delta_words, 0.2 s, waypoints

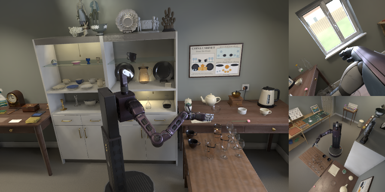R 434 695 1400, 65 27 71, 75 -7 -66, 81, tips 12 -19 99, 18 98 99, 3 98 101, -11 100 97, -24 95 81. Base. Camera 1790, -2 35 94, 100 6 0

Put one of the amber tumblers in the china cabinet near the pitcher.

R right 1 down 63 near 29 tipnear 6 ccw 2 tipleft 7t500506503i500494504m500494503r500495503l500496503 B500499500
